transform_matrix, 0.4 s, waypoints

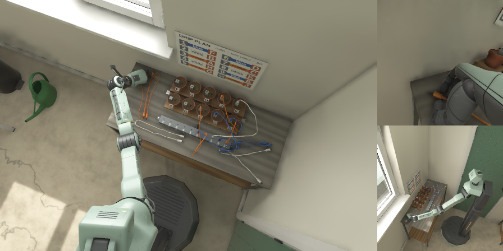R 755 402 -2, 27 25 -93, 67 -74 0, 13, tips 22 34 128, 23 79 130, 8 52 90, -13 49 80. Base. Camera 231 -148 1519, 22 10 -97, 38 -92 0
matrix: 0.686 0.674 0.273 0.755 0.626 -0.739 0.251 0.402 0.371 -0.002 -0.929 -0.002; gripper: 0.013; thumb: 0.022 0.034 0.128; index: 0.023 0.079 0.130; middle: 0.008 0.052 0.090; ring: -0.013 0.049 0.080
base: 0.000 0.000 0.000

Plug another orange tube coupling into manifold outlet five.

matrix: 0.685 0.675 0.275 0.757 0.626 -0.738 0.253 0.403 0.373 -0.001 -0.928 -0.008; thumb: 0.022 0.033 0.128; middle: 0.008 0.052 0.089
base: 0.000 0.000 -0.001
